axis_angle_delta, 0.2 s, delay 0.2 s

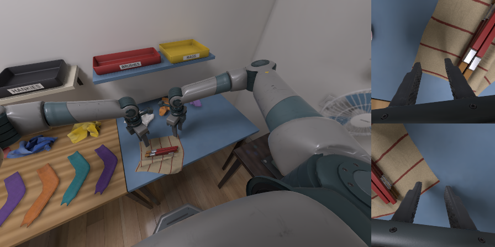R 561 -160 50, 3 2 -100, 63 -78 0, 45. L 568 39 48, 0 0 -100, -91 -40 0, 46. Base. Head -23 49. Camera 128 -31 649, 60 -25 -76, -38 -92 0

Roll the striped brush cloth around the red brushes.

right position: 0.5 0.9 -0.7; rotation: -0.63 0.70 -0.34 1.9
left position: 2.9 2.8 -0.4; rotation: -0.02 -0.01 1.00 12.0
